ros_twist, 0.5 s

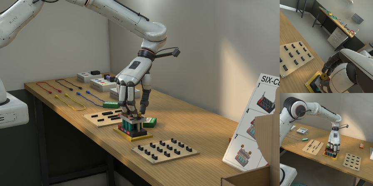R 512 -338 101, 2 0 -100, -97 -24 -1, 26, tips 21 43 176, 34 90 178, 8 90 178, -13 58 87, -31 56 80. Camera -331 -1728 567, 51 83 -24, 85 -53 -3

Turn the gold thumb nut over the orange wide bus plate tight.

twist: {linear: {x: -0.004, y: 0.000, z: 0.000}, angular: {x: 0.00, y: 0.01, z: 1.87}}
gripper: {position: 0.026}
thumb: {thumb_x: 0.000, thumb_y: 0.000, thumb_z: 0.000}
index: {index_x: 0.000, index_y: 0.000, index_z: 0.000}
middle: {middle_x: 0.000, middle_y: 0.000, middle_z: 0.000}
ring: {ring_x: -0.001, ring_y: 0.001, ring_z: 0.011}
little: {little_x: 0.001, little_y: 0.000, little_z: 0.003}
